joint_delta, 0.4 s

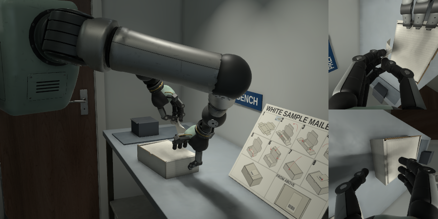R joints 72 47 -96 95 -39 11 53, 551 -96 968, 9 64 -76, 11 75 65, 70, tips 0 -45 145, 23 43 146, 0 43 147, -23 44 147. L joints 91 20 -98 104 -72 -35 162, 606 19 1078, 57 -8 -82, -81 12 -58, 0, tips 0 5 144, 23 -3 144, 0 -8 147, -23 3 144. Torso joints 869. Base. Camera -262 -962 1391, 62 76 -21, 77 -64 0

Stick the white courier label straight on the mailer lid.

R500499500499500501500501t500500500i500500500m500501500r500500499 L499501500499502500497500t500494497i500500500m500513494r500500500 B500500500
